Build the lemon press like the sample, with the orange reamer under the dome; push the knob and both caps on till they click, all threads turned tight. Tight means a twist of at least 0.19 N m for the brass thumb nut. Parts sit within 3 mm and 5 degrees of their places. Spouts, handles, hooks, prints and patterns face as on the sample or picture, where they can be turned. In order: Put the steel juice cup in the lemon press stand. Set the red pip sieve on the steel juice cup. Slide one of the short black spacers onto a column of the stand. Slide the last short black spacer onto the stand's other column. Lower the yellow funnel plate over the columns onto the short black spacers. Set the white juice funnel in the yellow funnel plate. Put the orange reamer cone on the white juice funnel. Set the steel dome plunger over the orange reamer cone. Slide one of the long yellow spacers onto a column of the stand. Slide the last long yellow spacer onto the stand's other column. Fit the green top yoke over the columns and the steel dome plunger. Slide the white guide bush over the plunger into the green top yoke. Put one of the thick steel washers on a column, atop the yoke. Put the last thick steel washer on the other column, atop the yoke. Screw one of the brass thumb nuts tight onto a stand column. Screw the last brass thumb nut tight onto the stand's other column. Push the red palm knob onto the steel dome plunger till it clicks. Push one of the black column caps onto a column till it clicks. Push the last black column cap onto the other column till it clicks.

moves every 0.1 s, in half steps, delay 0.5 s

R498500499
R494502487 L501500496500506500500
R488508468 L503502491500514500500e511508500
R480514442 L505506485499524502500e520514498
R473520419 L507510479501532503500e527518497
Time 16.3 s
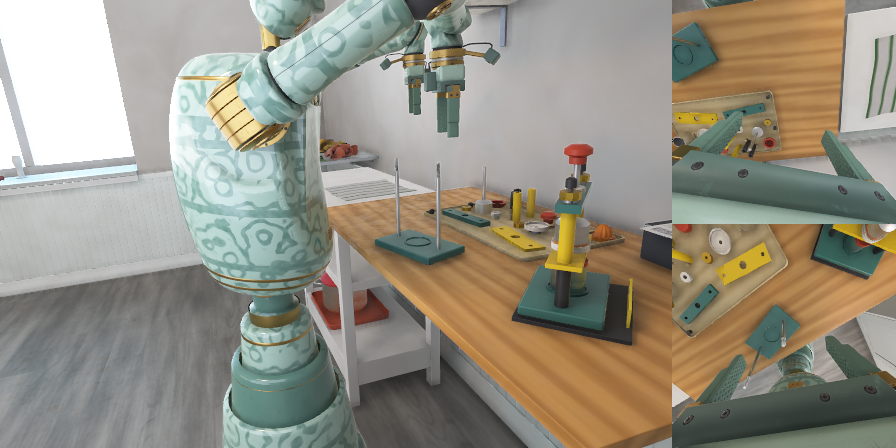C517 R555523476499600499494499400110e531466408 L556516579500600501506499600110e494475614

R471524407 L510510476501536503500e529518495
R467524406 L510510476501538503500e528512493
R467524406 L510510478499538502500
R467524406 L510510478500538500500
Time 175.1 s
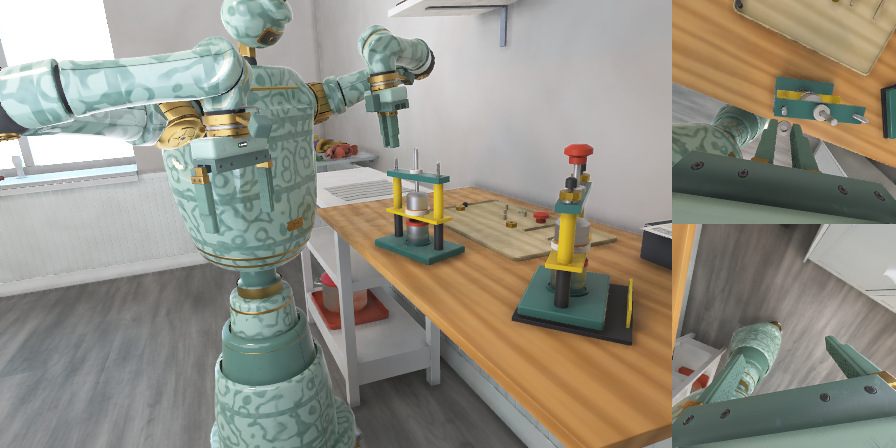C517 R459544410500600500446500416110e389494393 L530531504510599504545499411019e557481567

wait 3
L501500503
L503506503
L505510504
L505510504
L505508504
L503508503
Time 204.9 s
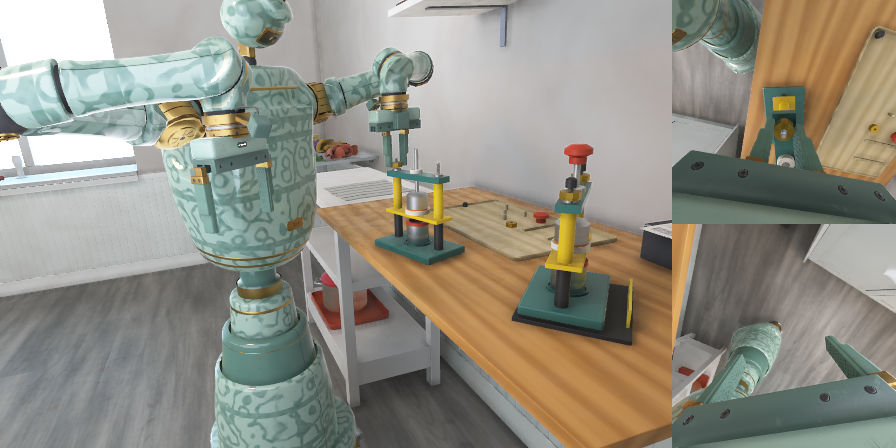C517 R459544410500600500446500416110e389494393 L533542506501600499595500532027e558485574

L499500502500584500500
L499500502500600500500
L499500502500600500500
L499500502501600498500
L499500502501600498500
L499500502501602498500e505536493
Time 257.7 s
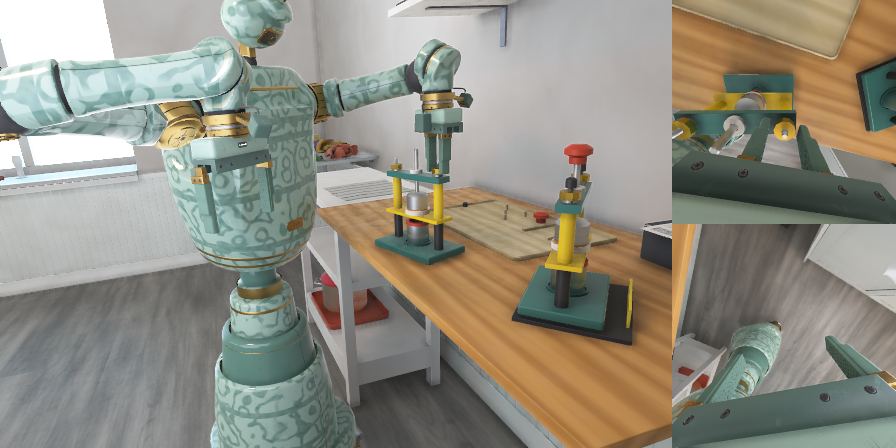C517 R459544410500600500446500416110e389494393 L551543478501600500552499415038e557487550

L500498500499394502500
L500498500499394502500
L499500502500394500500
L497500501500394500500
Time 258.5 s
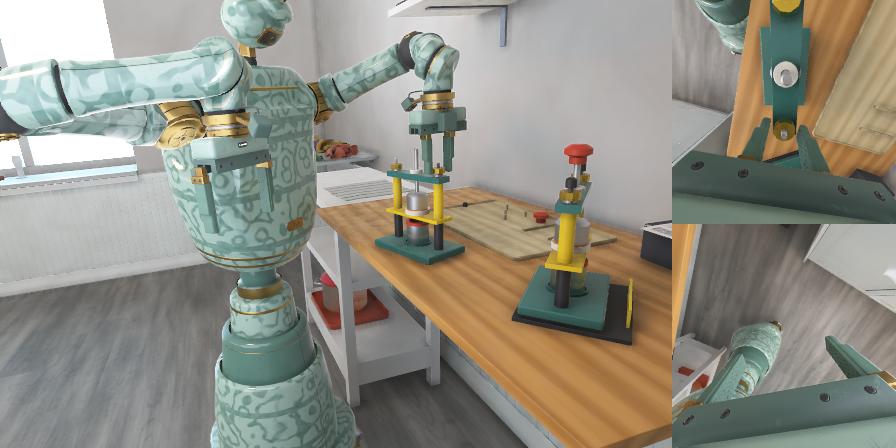C517 R459544410500600500446500416110e389494393 L551543478501600499584499554038e551472549

L499500502498394499500
L499498502499394502500
L498498499499394502500
L498498499500420500500
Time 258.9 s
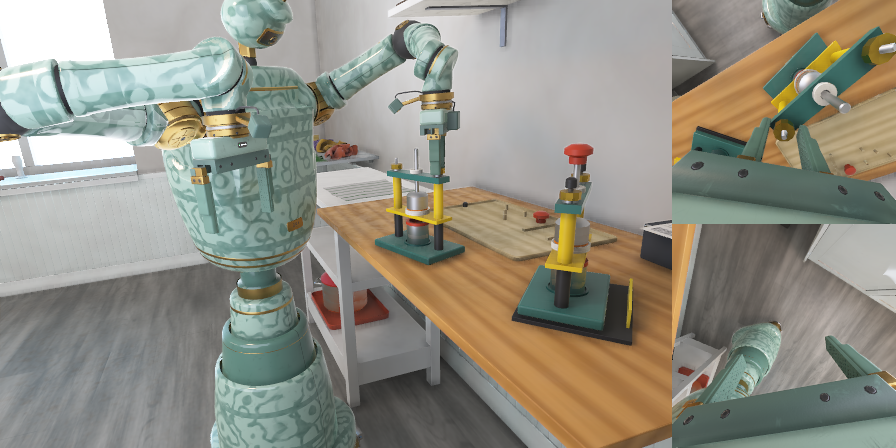C517 R459544410500600500446500416110e389494393 L551543478502600500521499598038e549468547

L500498500500464500500
hold
L499500502
L497500501500500500462
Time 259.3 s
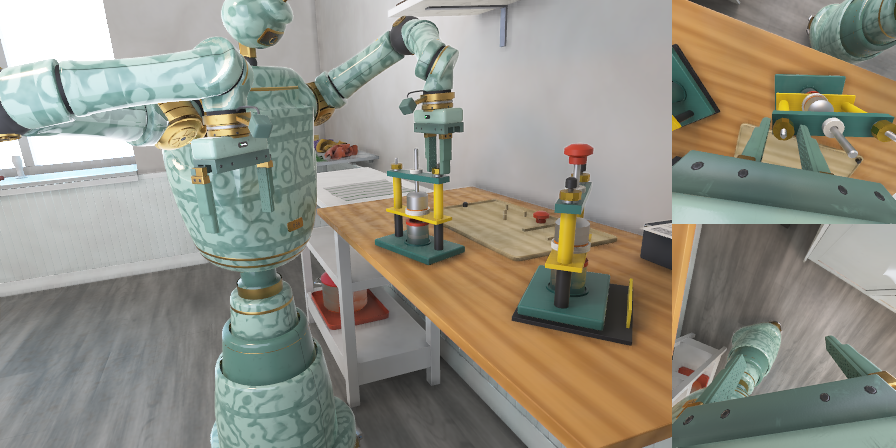C517 R459544410500600500446500416110e389494393 L551543478501600500445500584038e545463546

hold
hold
hold
hold
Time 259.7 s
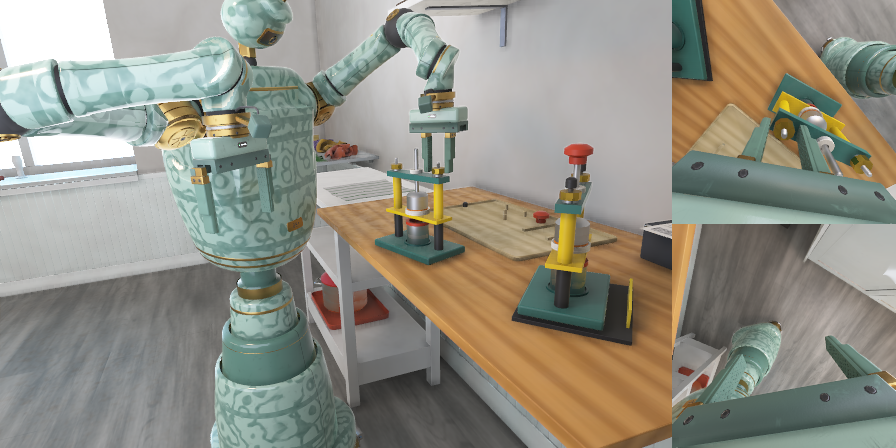C517 R459544410500600500446500416110e389494393 L552543478501600500425500567038e544461545

L499500502500530500500
L497500501500574500500
L497500501501602498500
L497500501500610500500
L497500501500612500500
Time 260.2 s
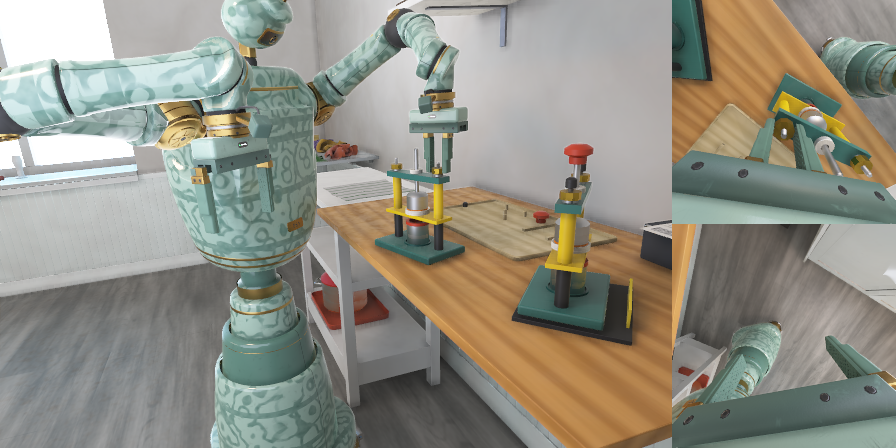C517 R459544410500600500446500416110e389494393 L551543478501600500425500566027e544461545

L497500501500612500500
L497500501500612500500
L497500501500610500500
L497500501500610500500
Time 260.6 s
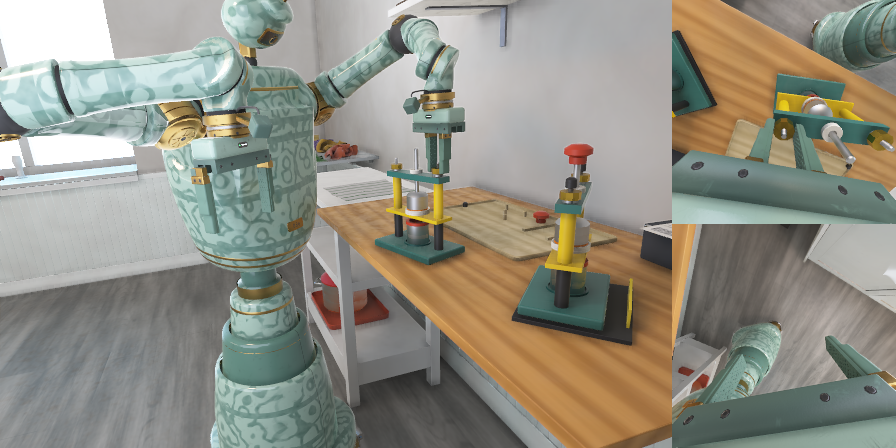C517 R459544410500600500446500416110e389494393 L551543478502600500471500596027e549468547

L497500501500612500500
L497500501500612500500
L497500501500610500500
L497500501500610500500
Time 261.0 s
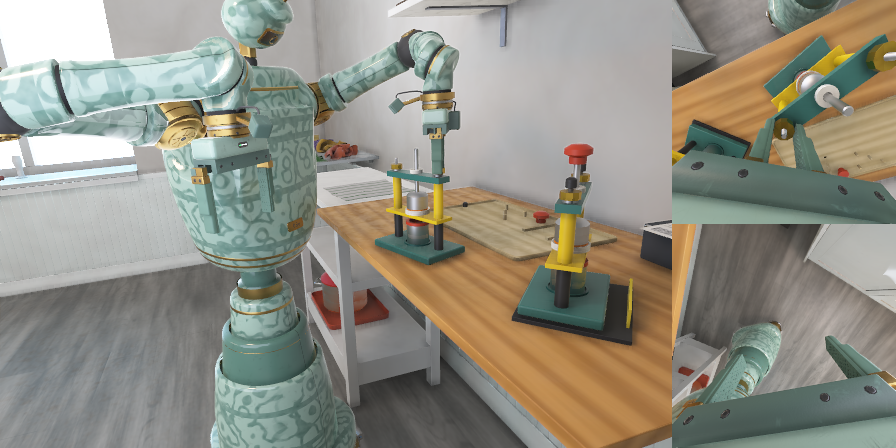C517 R459544410500600500446500416110e389494393 L551543478502600500551500586027e553477550

L497500501500612500500
L497500501500612500500
L497500501501612498500
L497500501501610498500
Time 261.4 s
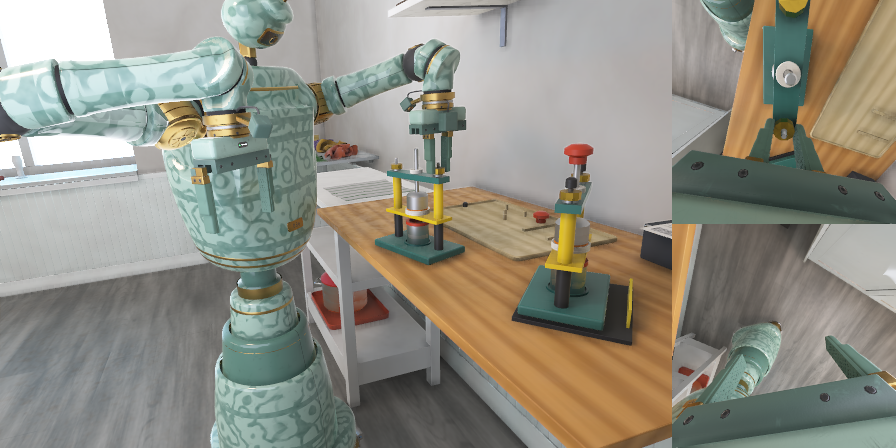C517 R459544410500600500446500416110e389494393 L551543478501600499598499521027e556485550

L497500501501610498500
L497500501501612498500
L497500501500612500500
L497500501500610500500
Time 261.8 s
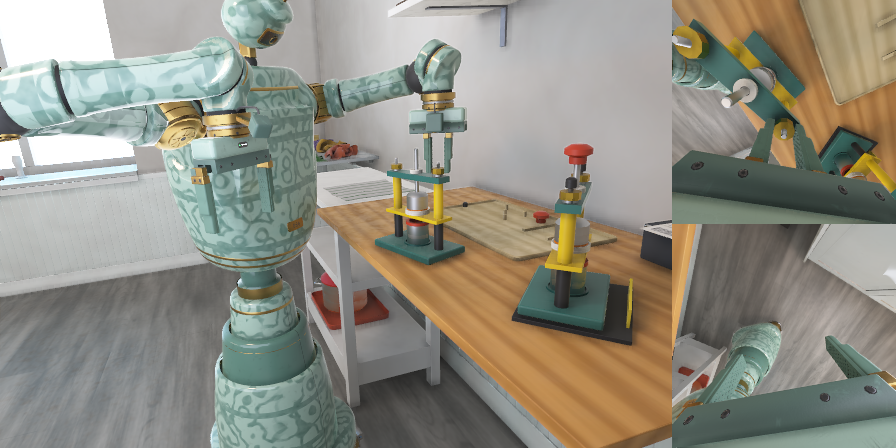C517 R459544410500600500446500416110e389494393 L551543478500600499582499443027e558493550

L497500501500610500500
L497500501501612498500
L497500501501612498500
L497500501501610498500e496526492
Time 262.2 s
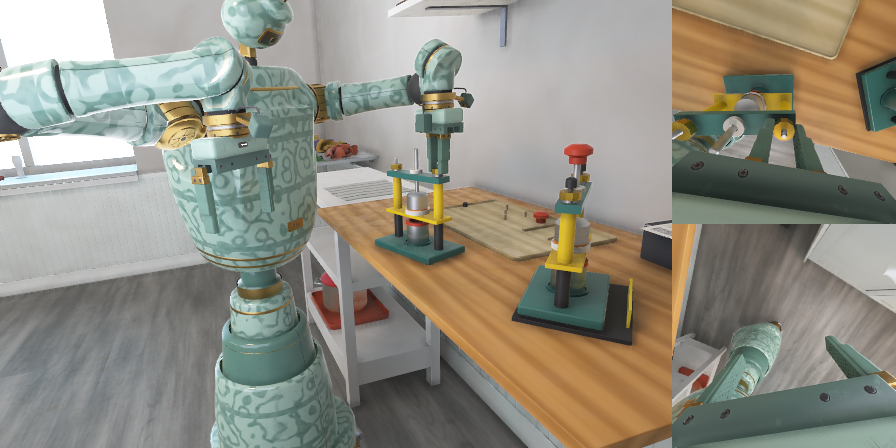C517 R459544410500600500446500416110e389494393 L551543478500600500514500401027e558501549

L497500501501610498500e498512495
L496500501501610498500e499504497
L496500501501610498500e500500500
L496500501501582498500
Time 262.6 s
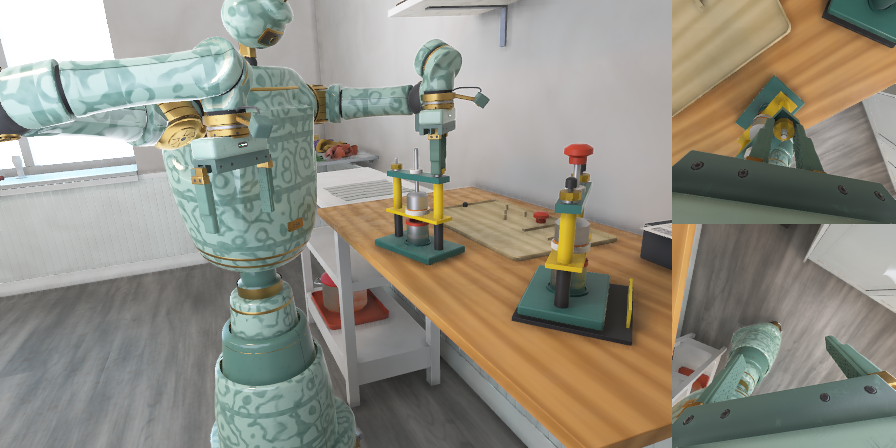C517 R459544410500600500446500416110e389494393 L551543478501600500436501423027e557508547

L496500501501538498500
hold
hold
L497498501500500500500
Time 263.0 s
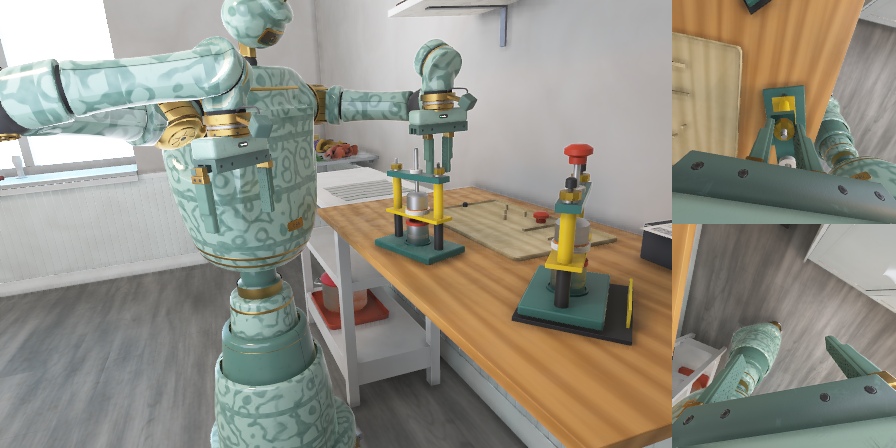C517 R459544410500600500446500416110e389494393 L551543478501600500400501494027e557510546

hold
hold
hold
L499498502500500500500
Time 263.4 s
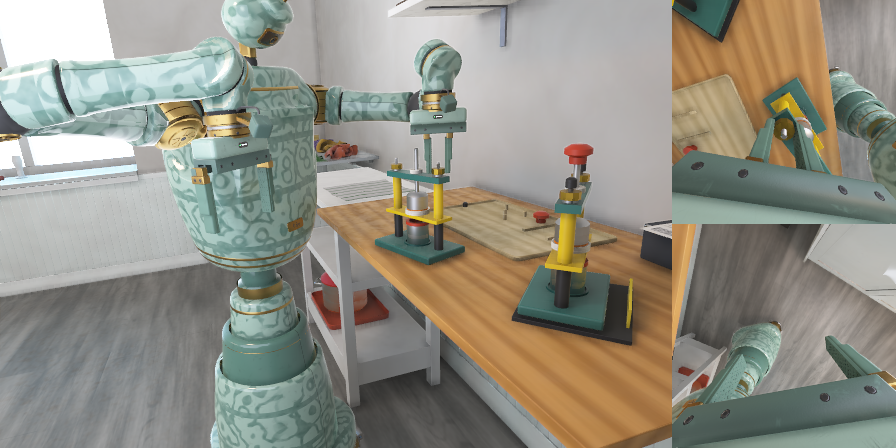C517 R459544410500600500446500416110e389494393 L551543478501600500402501521027e557510546

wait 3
L497498501500500500511
hold
L499500502500498500500
L500500500500466500500
L498500499501422498500
L497500501501398498500
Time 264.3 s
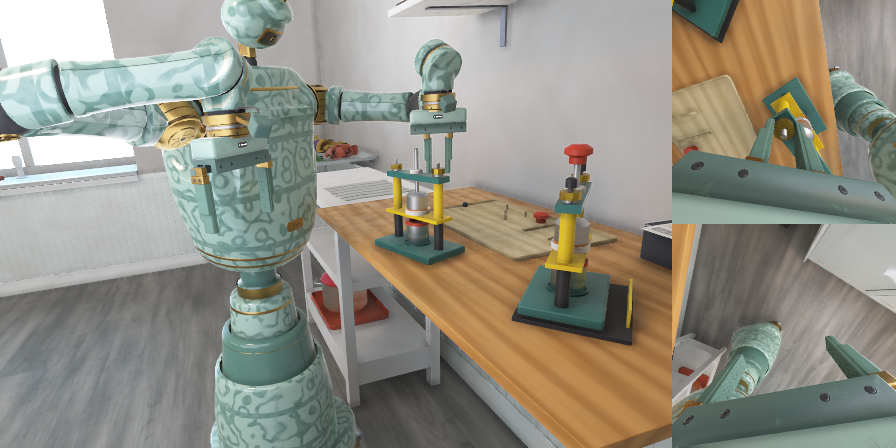C517 R459544410500600500446500416110e389494393 L551543478501600500402501522027e557510546

L497500501498392499500
L499498502498392499500
L499498502500392500500e501468509
L500498500499392502500
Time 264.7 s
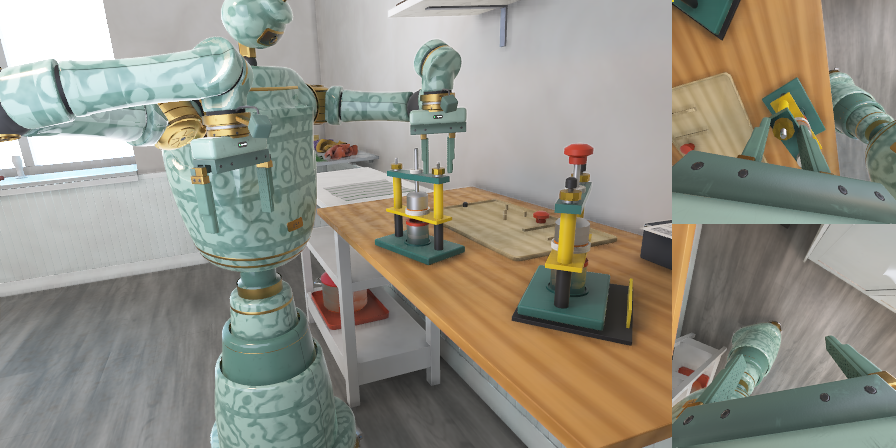C517 R459544410500600500446500416110e389494393 L551543478501600501400501504038e557507547

L500498500499392502500
L499498502500392500500
L499500502500392500500
L500500500500392500500
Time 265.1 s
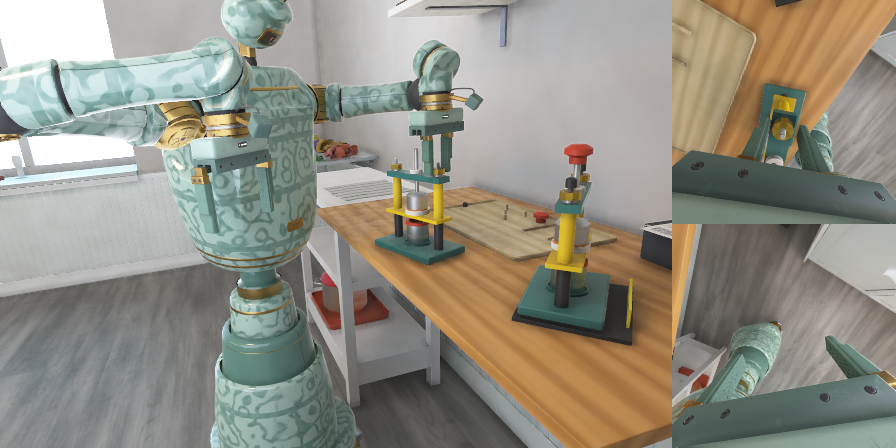C517 R459544410500600500446500416110e389494393 L551543478501600500428501431038e558499549

L500498500500392500500
L500498500500392500500
L499498502500392500500
L499498502500392500500
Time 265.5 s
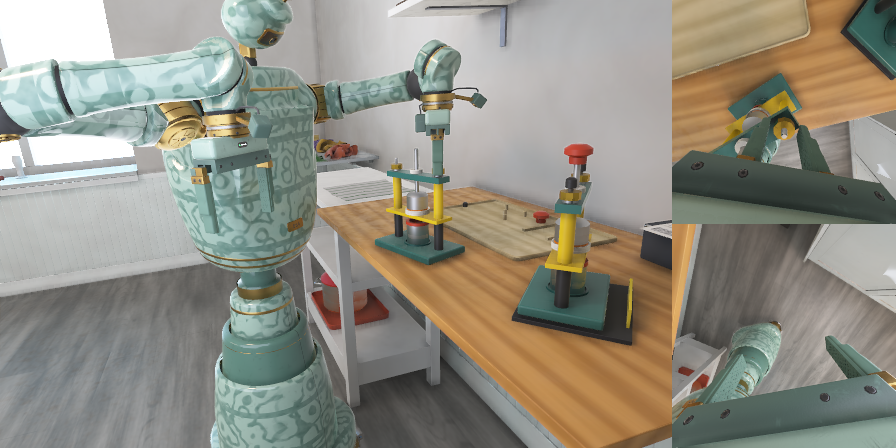C517 R459544410500600500446500416110e389494393 L551543478501600500500500400038e557492550

L498498499500392500500
L498498499500392500500
L500498500498392499500
L499500502498392499500
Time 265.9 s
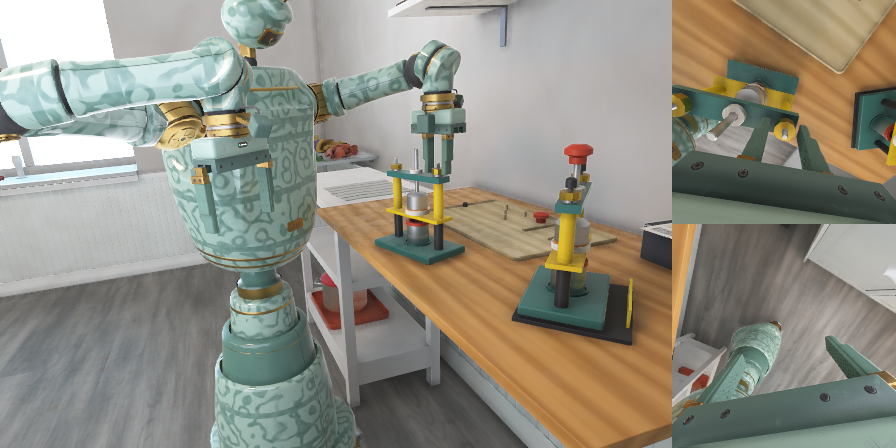C517 R459544410500600500446500416110e389494393 L551543478501600500572500431038e556484550

L499500502499392502500
L499498502499392502500
L500498500500392500500e485472495
L500498500500392500500e491484497
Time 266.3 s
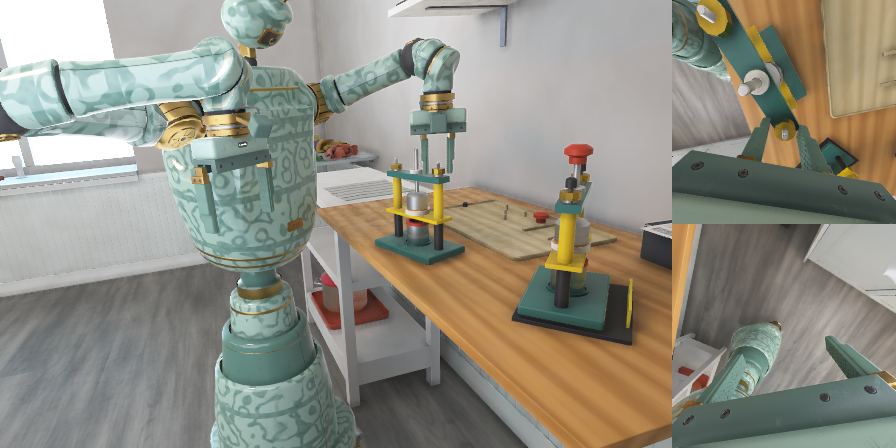C517 R459544410500600500446500416110e389494393 L551543478501600500600499504038e553476549

L499498502500392500500e495492496
L499500502500392500500e500500500
L499500502498392499500e502502505
L500500500498392499500
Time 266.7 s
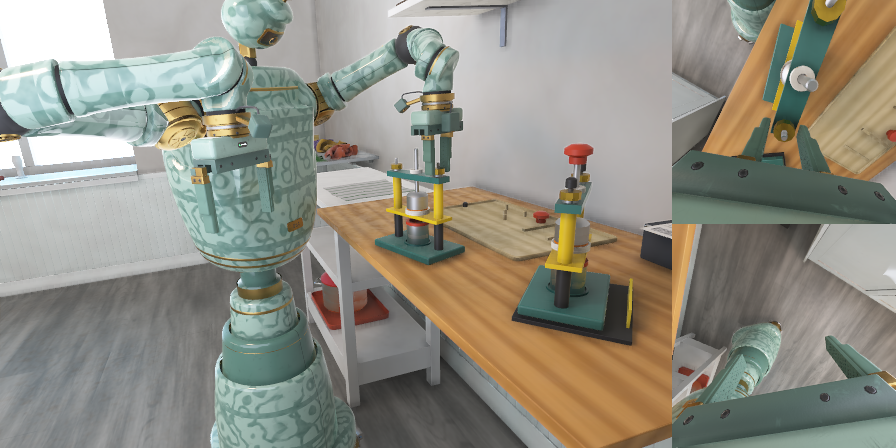C517 R459544410500600500446500416110e389494393 L551543478501600499566500575038e549469548

L500498500500394500500
L500496500500424500500
L500498500498466499500
L499500502
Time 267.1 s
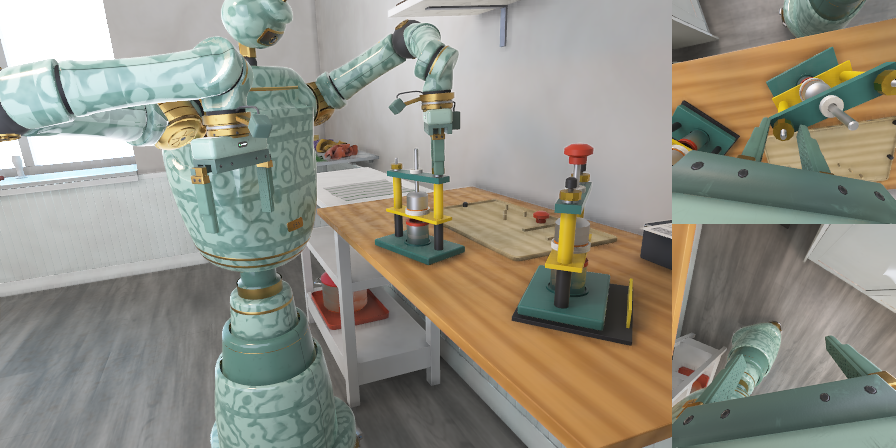C517 R459544410500600500446500416110e389494393 L551543478502600500491500600038e549468548

hold
hold
hold
hold
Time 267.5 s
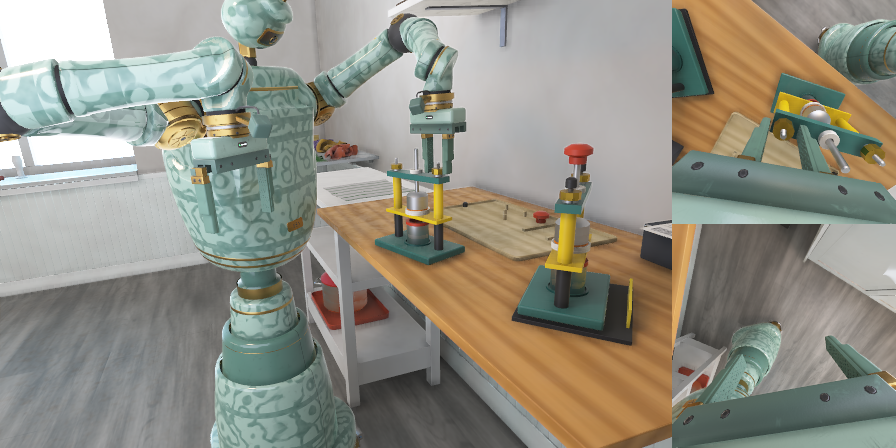C517 R459544410500600500446500416110e389494393 L551543478502600500433501575038e546463546

L499498502
hold
L498498499
hold
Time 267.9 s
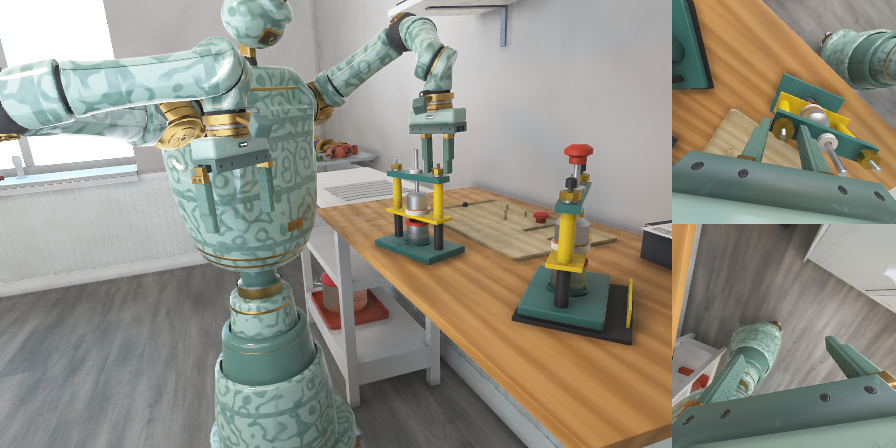C517 R459544410500600500446500416110e389494393 L551543478502600499433502574038e546463546

hold
L499500502500500500462
hold
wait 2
L497500501502512501500
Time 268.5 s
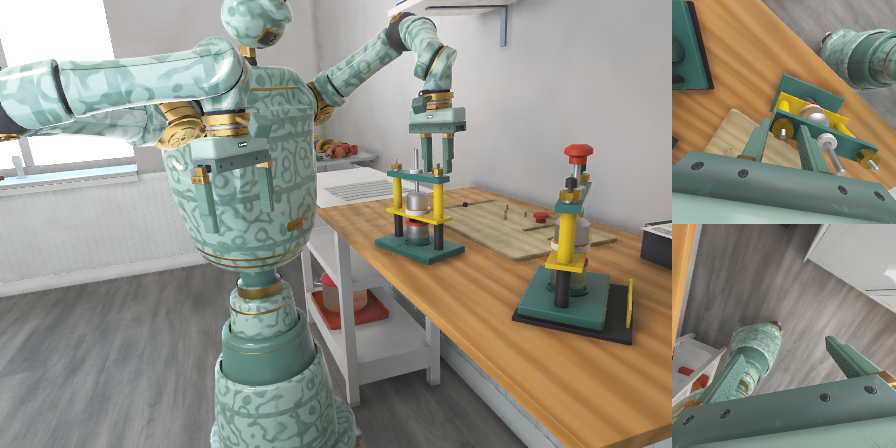C517 R459544410500600500446500416110e389494393 L551543478502600499433502574038e546463546

L497500503502552501500
L499500504502588501500
L499500502502602501500
L499500502502606501500
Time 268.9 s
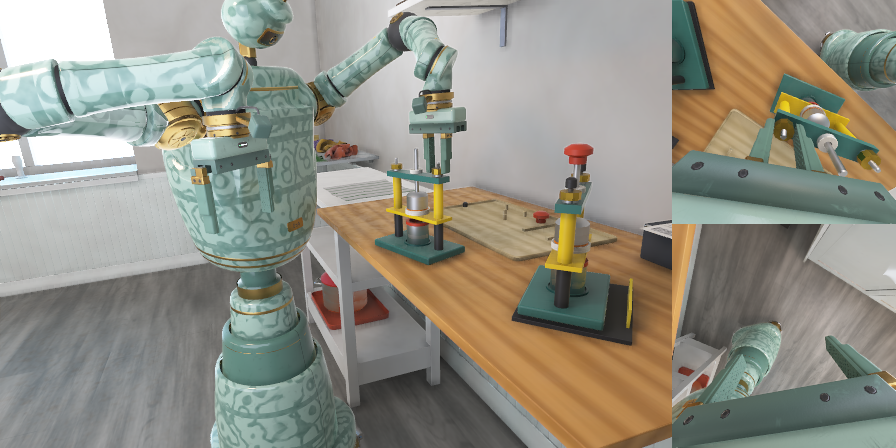C517 R459544410500600500446500416110e389494393 L551543478502600499433502574027e546463546

L499500502502606501500
L499500502502604501500
L499500502503604499500
L499500502503604499500
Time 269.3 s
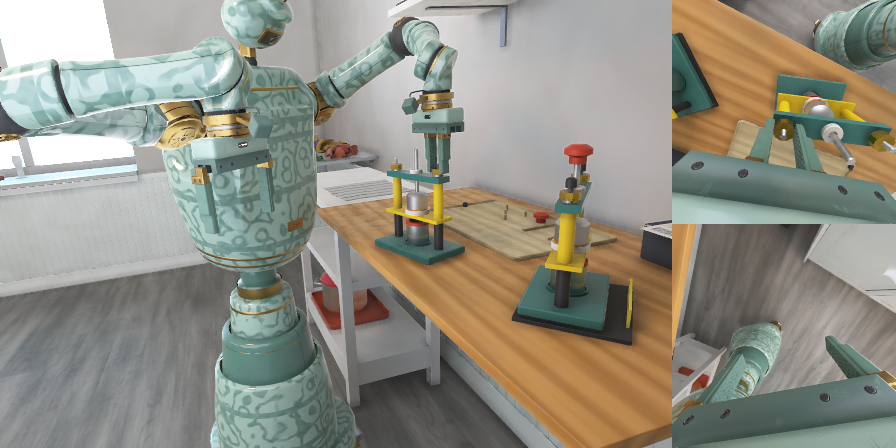C517 R459544410500600500446500416110e389494393 L551543478502600499471502596027e550469548

L500500500503604499500
L498500499503604499500
L498500499501604498500
L498500499501604498500
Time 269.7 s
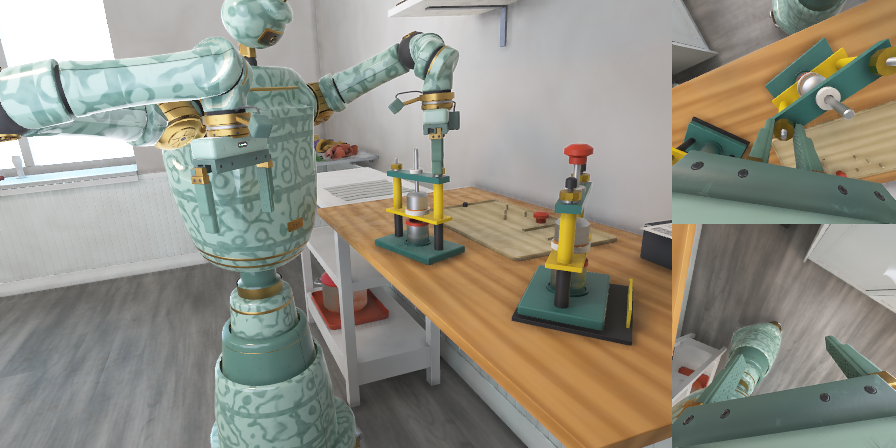C517 R459544410500600500446500416110e389494393 L551543478501600498547501588027e554478550

L498500499501604498500
L498500499499604497500
L498500499499606497500
L498502499499606497500
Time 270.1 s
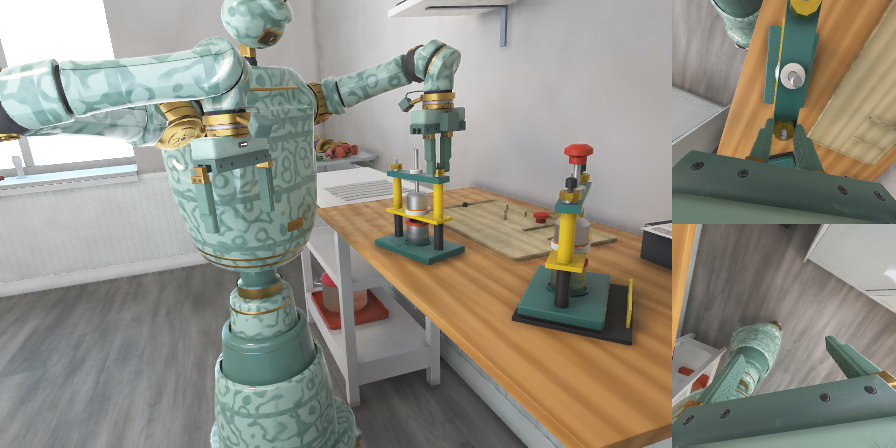C517 R459544410500600500446500416110e389494393 L551543478500600499595500530027e556486550

L498502499499604497500
L496502499499604497500
L496502499499604497500
L496502499498604499500
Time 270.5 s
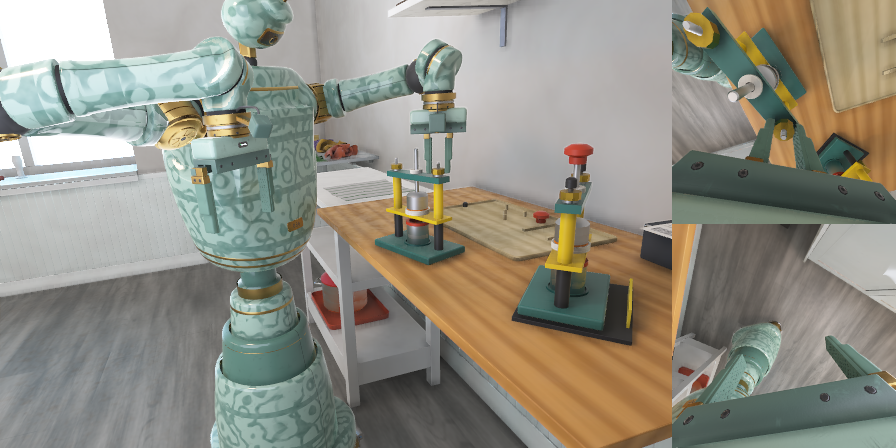C517 R459544410500600500446500416110e389494393 L551543478500600500589500455027e558493550

L496502499498606499500
L496502501498606499500
L496502501497604501500e496546492
L496502501497604501500
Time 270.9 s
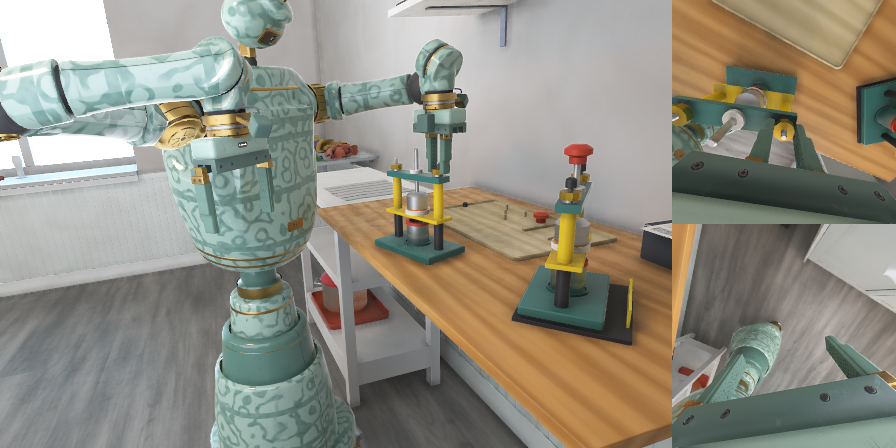C517 R459544410500600500446500416110e389494393 L552543478500600501531501405027e558500548

L496502501497604501500e497524497
L496502501499604502500e499506502
L497502501499606502500e501502503
L497502501499592502500
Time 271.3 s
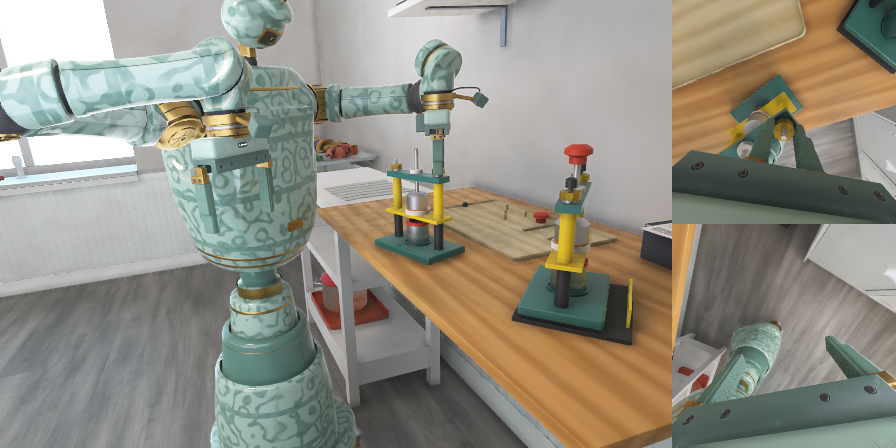C517 R459544410500600500446500416110e389494393 L551543478501600501455501411027e557507547

L497502501499552502500e500504500
L497502501499518502500
hold
hold
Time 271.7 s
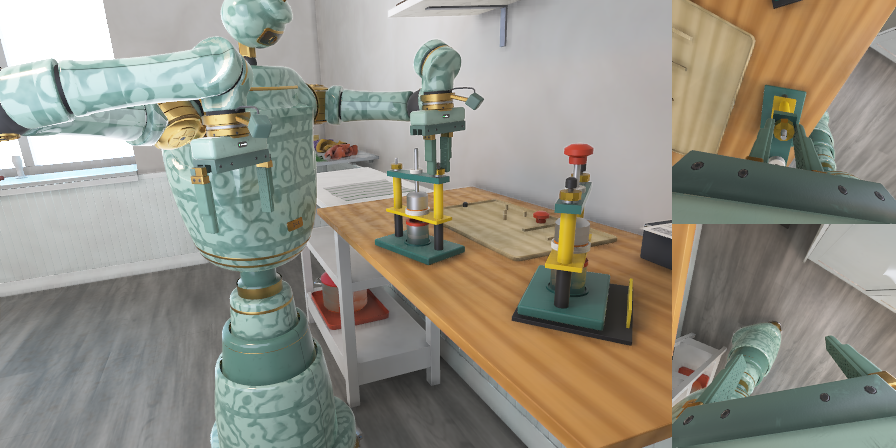C517 R459544410500600500446500416110e389494393 L551543478501600500406501467027e557510546

L497502501501498503511
hold
hold
hold
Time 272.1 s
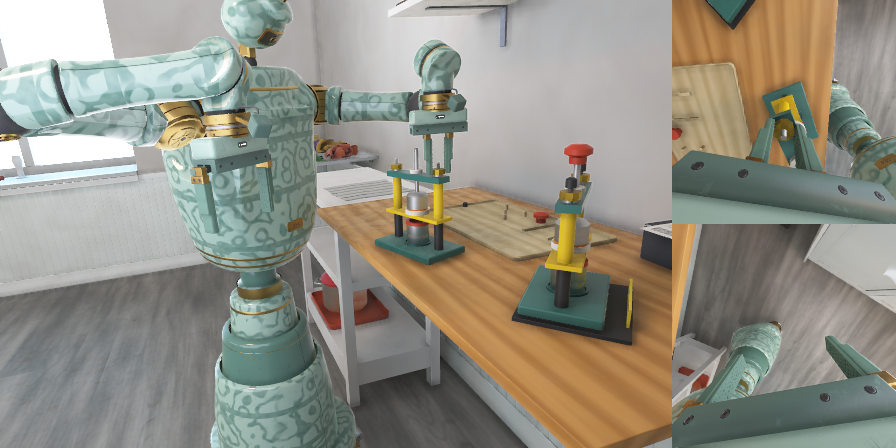C517 R459544410500600500446500416110e389494393 L551543478501600500400501501027e557510546

L497498501500486500500
L497498501500446500500
L500498500498408499500
L500498500498392499500
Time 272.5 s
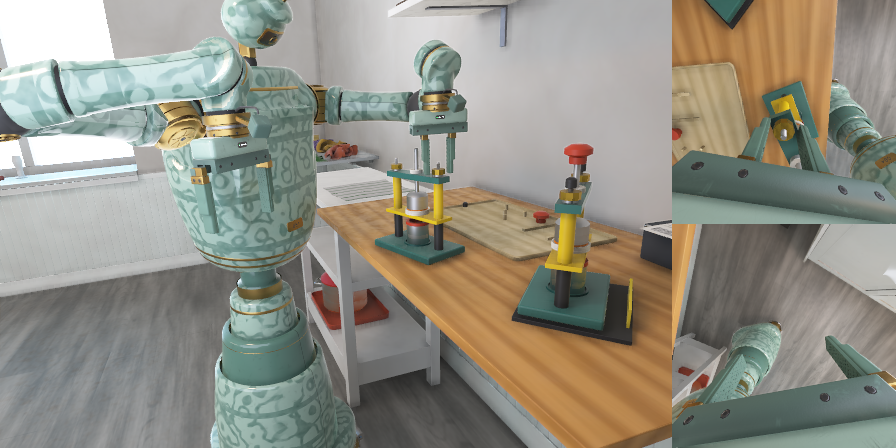C517 R459544410500600500446500416110e389494393 L551544478501600500400501501038e557510546

L499498502499390502500
L499498502499390502500
L500500500500390500500e500468506
L500500500500390500500
